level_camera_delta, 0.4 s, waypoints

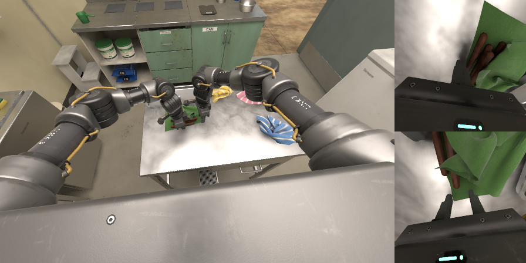R 26 674 480, -1 100 -1, -29 0 96, 39. L -79 668 412, 17 99 2, -23 2 97, 0. Base. Head -7 60. Camera 1535, 0 87 50, 100 0 0

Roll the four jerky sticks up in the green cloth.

R500508500500500500500 L500509500500501500500 B500500499 E501500
